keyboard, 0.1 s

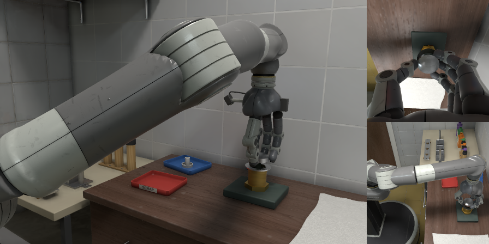R 200 252 803, 0 100 0, 57 0 82, 46, tips 0 -35 175, 30 22 177, 0 34 179, -30 18 176. Base. Camera 369, 0 20 98, 100 -1 0

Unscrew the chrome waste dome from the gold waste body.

> q10 x15
